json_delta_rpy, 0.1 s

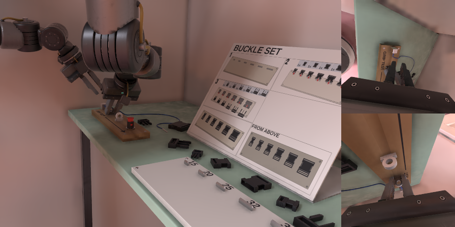R 434 -76 815, 32 49 -81, -73 67 12, 20. L 460 -11 877, 41 -45 -79, 58 -54 61, 14. Base. Camera -436 -539 1064, 93 28 -25, 30 -95 4

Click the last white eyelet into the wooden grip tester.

{"right": {"position": {"x": 0.0, "y": 0.0, "z": 3.0}, "grip": 0.00}}
